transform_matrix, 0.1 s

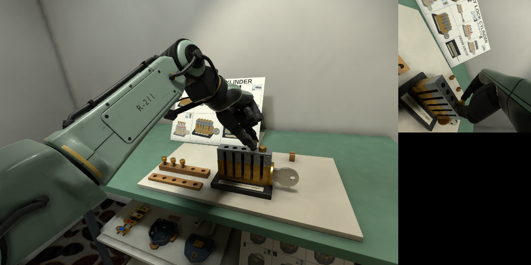R 529 51 155, 27 -45 -85, 91 42 7, 4, tips 20 41 148, 22 72 150, 8 54 76, -14 52 67. Camera 155 -201 358, 58 73 -36, 75 -65 -10
matrix: -0.324 0.907 0.271 0.529 0.789 0.417 -0.451 0.051 -0.521 0.068 -0.851 0.155; gripper: 0.004; thumb: 0.020 0.041 0.148; index: 0.022 0.072 0.150; middle: 0.008 0.054 0.076; ring: -0.014 0.052 0.067

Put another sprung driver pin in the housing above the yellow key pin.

matrix: -0.324 0.907 0.271 0.529 0.790 0.417 -0.450 0.051 -0.521 0.068 -0.851 0.150; gripper: 0.000; thumb: 0.021 0.051 0.145; index: 0.023 0.063 0.147
